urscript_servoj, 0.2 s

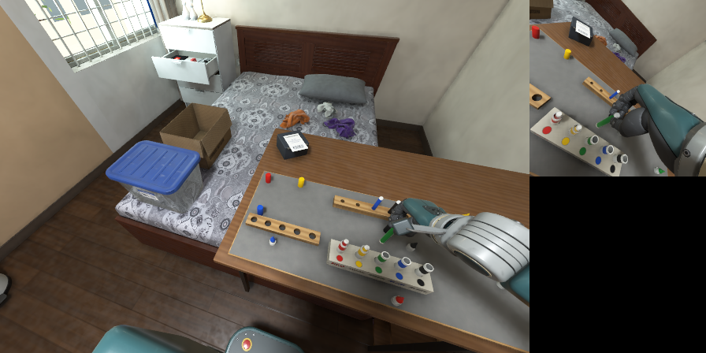R joints 37 77 -45 135 43 -66 56, 451 -224 982, 9 0 -100, 99 9 9, 2, tips 16 39 124, 25 56 125, 5 56 124, -10 43 56, -22 42 51. Torso joints 726. Base. Camera 127 19 1445, 63 20 -75, 31 -95 0
servoj([0.6418, 1.3383, -0.7918, 2.3645, 0.7542, -1.1513, 0.9689])
rq_move(251)
set_thumb([0.016, 0.039, 0.124])
set_index([0.025, 0.056, 0.125])
set_middle([0.005, 0.056, 0.124])
set_ring([-0.010, 0.043, 0.056])
set_little([-0.022, 0.042, 0.051])
set_torso([0.726])
set_base([0.000, 0.000, 0.0000])

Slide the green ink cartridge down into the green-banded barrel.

servoj([0.6216, 1.3871, -0.7769, 2.4359, 0.7200, -1.2346, 1.1179])
rq_move(255)
set_thumb([0.017, 0.056, 0.117])
set_index([0.022, 0.045, 0.120])
set_middle([0.005, 0.048, 0.120])
set_ring([-0.010, 0.044, 0.056])
set_little([-0.021, 0.041, 0.052])
